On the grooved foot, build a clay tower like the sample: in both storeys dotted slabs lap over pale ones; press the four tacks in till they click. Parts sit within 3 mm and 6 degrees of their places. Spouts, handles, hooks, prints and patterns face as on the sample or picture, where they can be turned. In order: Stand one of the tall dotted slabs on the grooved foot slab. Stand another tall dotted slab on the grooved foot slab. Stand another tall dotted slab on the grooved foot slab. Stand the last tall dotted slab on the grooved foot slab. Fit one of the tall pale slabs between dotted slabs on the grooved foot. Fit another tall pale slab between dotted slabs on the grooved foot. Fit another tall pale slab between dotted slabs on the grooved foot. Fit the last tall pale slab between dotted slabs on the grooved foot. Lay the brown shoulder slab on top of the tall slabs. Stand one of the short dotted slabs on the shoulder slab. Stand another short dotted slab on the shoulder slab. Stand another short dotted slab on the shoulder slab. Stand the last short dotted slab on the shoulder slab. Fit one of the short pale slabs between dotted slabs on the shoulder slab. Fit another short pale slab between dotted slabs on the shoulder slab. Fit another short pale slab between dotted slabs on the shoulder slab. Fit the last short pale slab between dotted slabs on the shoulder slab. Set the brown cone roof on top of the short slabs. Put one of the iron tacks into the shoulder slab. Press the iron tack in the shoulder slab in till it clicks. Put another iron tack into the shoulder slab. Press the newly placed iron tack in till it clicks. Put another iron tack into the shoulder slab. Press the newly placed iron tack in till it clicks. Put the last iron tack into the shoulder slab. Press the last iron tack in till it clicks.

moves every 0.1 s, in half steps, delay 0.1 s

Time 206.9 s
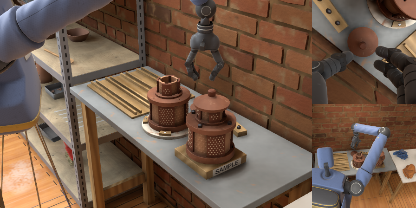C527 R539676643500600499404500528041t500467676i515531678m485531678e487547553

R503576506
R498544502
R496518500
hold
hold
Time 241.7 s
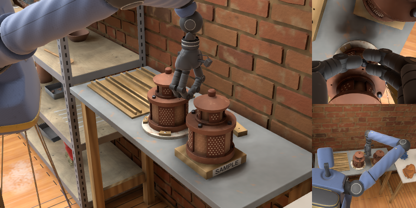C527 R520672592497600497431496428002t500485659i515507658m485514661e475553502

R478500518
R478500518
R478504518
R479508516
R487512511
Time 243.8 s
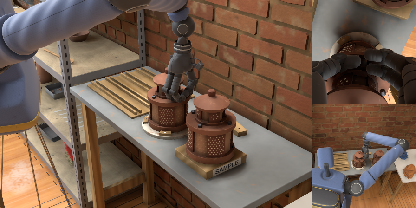C527 R514677597497600497431496428008t500482659i515510658m485516661e477556505

Ri500507501
hold
hold
hold
hold
R498482496500506500500m500499500
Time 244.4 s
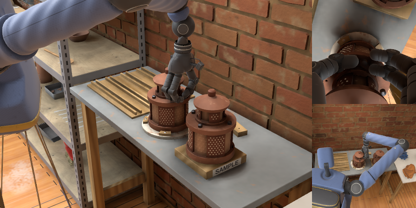C527 R514677598497600497431496428018t500479659i515519660m485520660e477555505

R493468493500514502500
R479474494502530504500e486498475
R463490494505544506500e487512467
R455498494505552508500t500501499
R455500494507552507500
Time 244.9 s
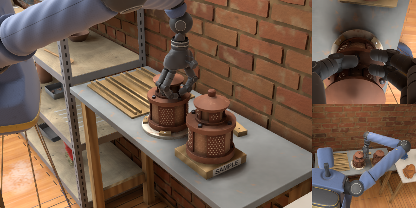C527 R509672596494600500415495448018t500478659i515519660m485519660e474555500

R466504499505538506500
R478506502502522504500
R488508505
R494508503500502500500
R498508500
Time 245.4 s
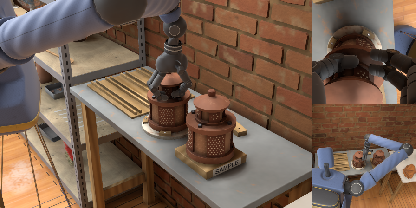C527 R503675596491599505405493470017t500479658i515519660m485519660e473560493

R498510500
R498512500
R496518500t500499501
R496524500500500502500t500498502e506514501
R496528500t500498503e506512503
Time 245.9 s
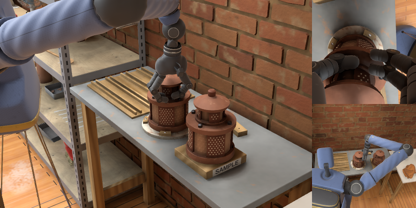C527 R503676596493600506405495470016t500480656i515519660m485519660e473562492

R494530501e511516505
R494532499t500497506
R494532499t500496507
Rt500495508
R492532499t500494508
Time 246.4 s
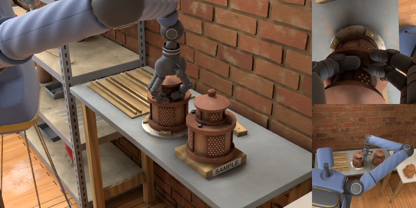C527 R504677596496600507405498470014t500482655i515519660m485519660e472562491

Rt500493509
R490530499t500492509
R485522495t500491510
R483514494t500491510
R485506493t500492509
R487498493
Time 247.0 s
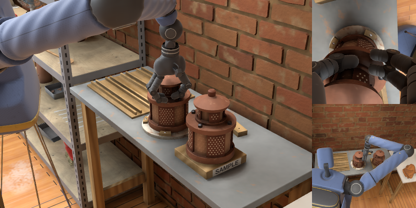C527 R503676596496600507405498470018t500478660i515519660m485519660e472562490

R491490495
R498482496t500499501
R508478499t500501498
R520476500t500505494
R538482498t500505494e503492512
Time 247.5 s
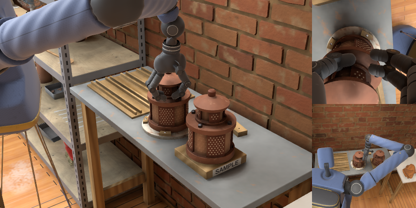C527 R502673594492599506405494470023t500474665i515519660m485519660e471560490

R550488495e505494512
R550494493t500502498e507500511
R540498494
R522498498
hold
